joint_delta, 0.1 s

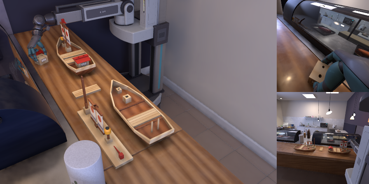R joints 1 91 158 32 -64 -23, 761 109 41, -13 32 -94, 93 36 0, 60, tips 15 9 122, 23 85 123, 6 84 123, -8 31 76, -18 32 68. Torso joints 554. Base. Camera 1055 1597 787, -47 -65 -60, -81 58 0

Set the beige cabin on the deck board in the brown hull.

R500501500500500500484t501517498i500491500m500490498r500499496l502500496
